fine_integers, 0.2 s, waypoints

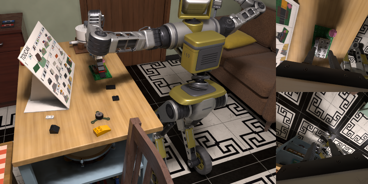R 270 -300 1026, 0 0 -100, -76 -65 0, 42. L 244 434 923, 0 0 -100, -5 -100 0, 42. Base. Camera -911 737 1509, 74 -35 -57, -41 -91 2
26976,-30017,102593,-28497,13176,13,4192,24404,43409,92271,31383,-772,-43,4204,0,0,0

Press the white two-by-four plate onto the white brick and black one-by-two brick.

26974,-30018,102568,-28498,13176,16,4192,24417,43408,92288,31387,-772,-32,4203,-5,1,1
